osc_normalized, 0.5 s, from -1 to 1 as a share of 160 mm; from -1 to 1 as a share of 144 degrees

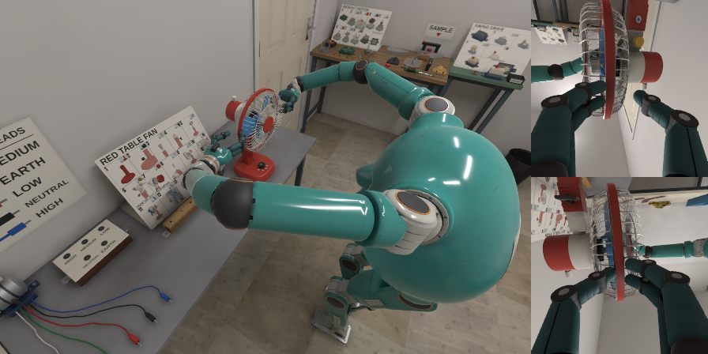R 587 -182 272, -8 100 -1, -100 -8 1, 10, tips 0 -13 144, 12 15 145, -12 14 145. L 607 84 279, 18 -98 0, 98 18 -3, 35, tips 0 27 146, 12 -24 146, -12 -26 147. Base. Camera 146 624 796, 36 -60 -71, -84 -54 2

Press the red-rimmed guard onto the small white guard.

[-0.001, -0.023, 0.000, 0.000, 0.000, 0.000, 0.92, 0.000, 0.013, -0.004, 0.000, -0.012, -0.002, 0.000, -0.012, 0.001, -0.008, 0.042, 0.000, 0.000, 0.000, 0.000, 0.43, 0.000, 0.000, 0.000, 0.000, -0.018, 0.001, 0.000, 0.000, 0.000, 0.000, 0.000, 0.000]
